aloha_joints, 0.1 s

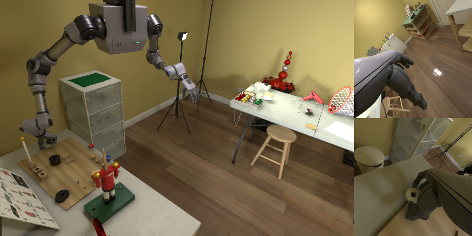R joints -41 42 75 71 -64 -149, -34 -533 13, 3 -16 -99, -54 83 -15, 20, tips 15 21 108, 23 70 109, 5 44 66, -11 40 58, -27 38 53. L joints -38 22 132 0 -52 15, 306 345 240, 10 12 -99, -99 6 -9, 96, tips 15 12 123, 26 -105 124, 5 -106 125, -16 -106 122, -40 -102 103. Torso joints 774. Base. Camera 1222 -704 898, -60 62 -51, 68 73 7
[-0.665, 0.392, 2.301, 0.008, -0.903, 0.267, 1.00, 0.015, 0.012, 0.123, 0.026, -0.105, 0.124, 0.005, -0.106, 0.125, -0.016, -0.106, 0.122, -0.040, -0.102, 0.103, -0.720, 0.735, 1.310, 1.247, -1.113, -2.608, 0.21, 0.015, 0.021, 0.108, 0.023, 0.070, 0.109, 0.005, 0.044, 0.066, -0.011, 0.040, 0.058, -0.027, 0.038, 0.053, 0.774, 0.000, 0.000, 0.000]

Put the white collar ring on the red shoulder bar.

[-0.662, 0.391, 2.301, 0.008, -0.904, 0.265, 1.00, 0.015, 0.012, 0.123, 0.026, -0.105, 0.124, 0.005, -0.106, 0.125, -0.016, -0.106, 0.122, -0.040, -0.102, 0.103, -0.734, 0.808, 1.397, 1.332, -1.134, -2.478, 0.06, 0.016, 0.028, 0.107, 0.022, 0.063, 0.107, 0.005, 0.044, 0.064, -0.011, 0.040, 0.058, -0.027, 0.039, 0.052, 0.774, 0.000, 0.000, 0.000]
